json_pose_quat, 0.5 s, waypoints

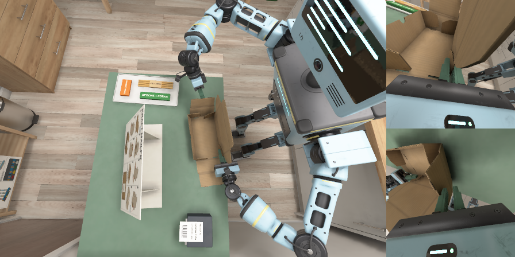R 454 -132 953, -29 54 -79, -2 -83 -56, 13. L 396 152 884, 1 -95 -31, -100 -2 1, 7. Base. Camera 606 261 1770, -9 -27 -96, -99 15 5
{"right": {"position": [0.454, -0.132, 0.953], "rotation": [0.293, -0.945, -0.034, 0.143], "gripper": 0.013}, "left": {"position": [0.396, 0.152, 0.884], "rotation": [0.413, 0.579, -0.568, 0.415], "gripper": 0.007}, "base": [0.000, 0.000, 0.000]}

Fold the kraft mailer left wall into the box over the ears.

{"right": {"position": [0.449, -0.081, 0.955], "rotation": [0.163, -0.950, -0.035, 0.264], "gripper": 0.038}, "left": {"position": [0.396, 0.152, 0.880], "rotation": [0.412, 0.581, -0.569, 0.411], "gripper": 0.000}}
